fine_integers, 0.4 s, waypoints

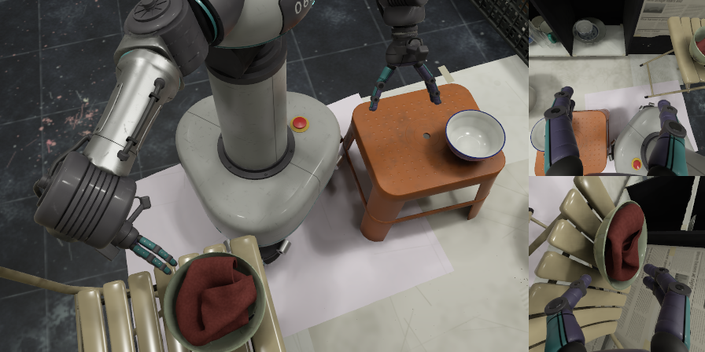R 88 -392 526, 80 0 -60, 60 0 80, 54, tips 0 -33 96, 8 33 97, -8 33 97. L 301 4 634, 40 -51 -77, -78 -62 1, 83, tips 0 50 96, 8 -50 97, -8 -50 97. Camera 386 -496 1278, -28 38 -88, 85 52 -5
8829,-39206,52605,16729,16678,8318,5437,0,-3306,9604,760,3256,9651,-760,3264,9670,30143,430,63390,24296,-11710,8827,8320,0,4982,9569,760,-4953,9665,-760,-4965,9661

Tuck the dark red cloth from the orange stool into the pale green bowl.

8000,-39273,58067,16636,16661,8356,5470,0,-3294,9615,760,3313,9676,-760,3334,9662,30144,441,63393,24296,-11708,8825,8320,0,4973,9573,760,-4958,9672,-760,-4956,9667
